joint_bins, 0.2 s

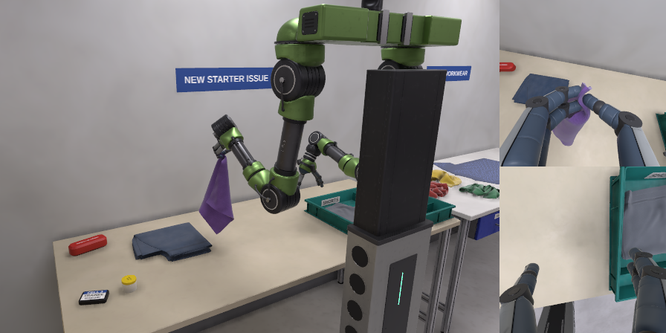R joints 2 6 101 33 -104 96, 512 -203 226, 4 -14 -99, 0 -99 14, 126, tips 0 -75 146, 12 74 146, -12 74 147. L joints 12 3 127 49 -87 82, 593 217 434, 74 0 -67, 6 -100 6, 0, tips 0 8 142, 12 -10 145, -12 -7 144. Torso joints 841. Base. Camera -769 883 815, 83 -49 -28, -51 -86 0

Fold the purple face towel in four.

129 128 127 128 128 127 255 128 128 128 128 128 128 128 128 128 127 128 128 127 128 129 0 128 128 128 128 128 128 128 128 128 128 128 128 128
